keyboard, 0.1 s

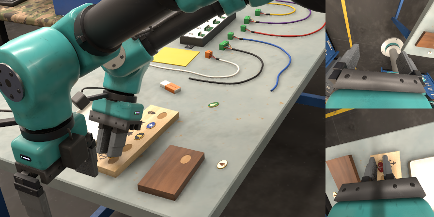R -162 585 825, -27 86 -43, -84 0 54, 17. L -182 448 547, 0 100 0, 50 0 87, 94. Camera 1452, -5 52 86, 100 9 0

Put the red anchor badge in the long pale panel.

R> f2 x3
